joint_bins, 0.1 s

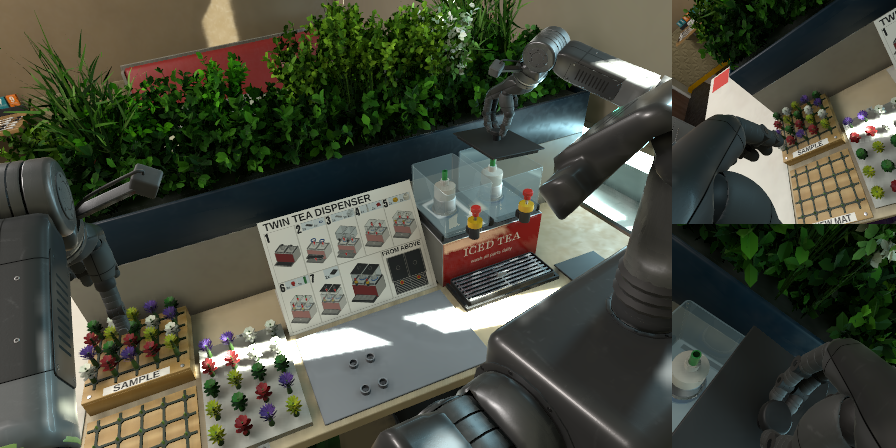R joints 111 59 -90 75 82 -78 30, 565 -419 1196, -3 7 -100, 98 -21 -4, 22, tips 16 27 124, 24 65 125, 5 63 125, -10 43 56, -22 42 51. L joints 10 114 20 94 111 -80 12, 378 463 1313, 0 0 -100, -100 0 0, 96, tips 15 12 123, 21 -106 124, 4 -106 125, -13 -107 122, -28 -104 102. Torso joints 345. Base. Camera -143 393 1670, 74 -36 -56, -51 -85 -13

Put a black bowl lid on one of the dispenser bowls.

128 119 122 124 129 133 135 20 128 128 128 128 128 128 128 128 128 128 128 128 128 128 128 128 128 128 128 128 128 128 255 128 128 128 128 128 128 128 128 128 128 128 128 128 128 128 127 128 128 128
